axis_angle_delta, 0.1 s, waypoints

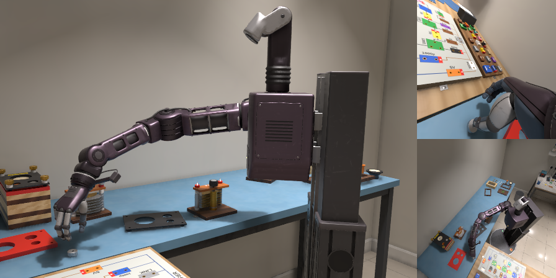R 550 166 73, -1 1 -100, 25 97 0, 38, tips 13 14 105, 20 65 105, 5 65 105, -8 34 55, -18 33 50. Base. Camera 82 1022 455, 14 -98 -15, -99 -15 1

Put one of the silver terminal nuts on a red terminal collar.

position: 2.0 -0.7 -0.8; rotation: -0.09 -0.12 -0.99 4.0; gripper: 3.9; thumb: 0.0 -0.1 0.0; index: 0.0 0.0 0.0; middle: 0.0 0.1 0.0; ring: 0.0 0.0 0.0; little: 0.1 0.0 0.0
base: 0.0 0.0 0.0
